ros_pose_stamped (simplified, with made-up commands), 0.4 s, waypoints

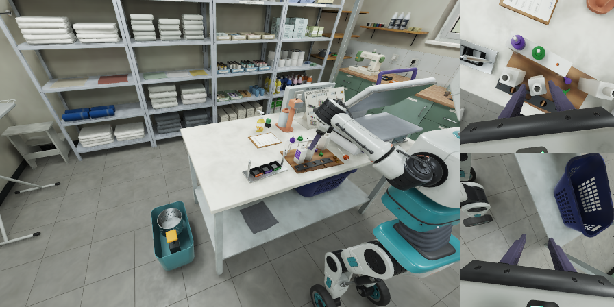R 258 -360 728, 36 7 -93, 86 -41 31, 60. L 541 185 963, 14 11 -98, 62 -78 0, 60. Base. Camera -244 915 1610, 76 -21 -61, -25 -97 3
right_pose: {position: {x: 0.2577, y: -0.3604, z: 0.7277}, orientation: {x: 0.820, y: 0.541, z: 0.175, w: 0.070}}
right_gripper: {position: 0.0598}
left_pose: {position: {x: 0.5414, y: 0.1851, z: 0.9634}, orientation: {x: -0.940, y: -0.328, z: -0.084, w: 0.030}}
left_gripper: {position: 0.0605}
base: {forward: 0.0000, left: 0.0000, turn_left: 0.000}

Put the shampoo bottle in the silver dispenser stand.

left_pose: {position: {x: 0.5441, y: 0.1864, z: 0.9458}, orientation: {x: -0.940, y: -0.328, z: -0.085, w: 0.030}}
base: {forward: 0.0001, left: 0.0000, turn_left: 0.000}
